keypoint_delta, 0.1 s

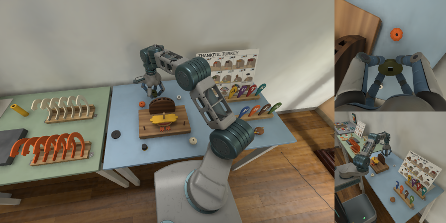R -89 636 609, -1 100 0, 24 0 97, 48, tips 0 -32 157, 33 0 157, 0 35 157, -35 0 157. Base. Head -7 54. Camera 742, 0 81 59, 100 0 0

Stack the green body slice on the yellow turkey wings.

R497466488514500510490501485t500509497i484500494m500484494r516500494 B500500500
